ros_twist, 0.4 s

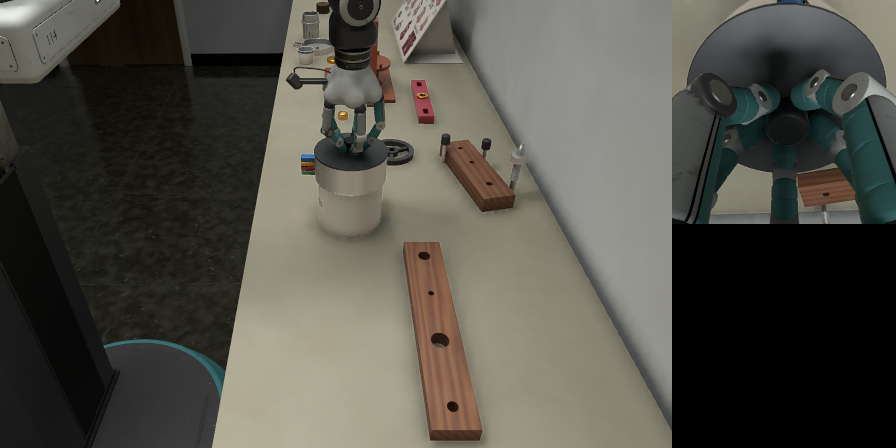R 550 146 924, 0 2 -100, 82 57 1, 25, tips 0 -18 147, 20 -6 147, 13 18 147, -12 17 147, -17 -5 147. Base. Camera 526 -740 1413, 0 80 -61, 100 0 0

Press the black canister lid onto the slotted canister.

twist: {linear: {x: -0.009, y: -0.002, z: 0.068}, angular: {x: 0.03, y: -0.11, z: 0.00}}
gripper: {position: 0.038}
thumb: {thumb_x: 0.000, thumb_y: -0.025, thumb_z: 0.000}
index: {index_x: 0.020, index_y: -0.006, index_z: 0.000}
middle: {middle_x: 0.011, middle_y: 0.019, middle_z: -0.001}
ring: {ring_x: -0.015, ring_y: 0.019, ring_z: 0.002}
little: {little_x: -0.025, little_y: -0.009, little_z: 0.000}
cmd_vel: {linear: {x: 0.000, y: 0.000}, angular: {z: 0.000}}
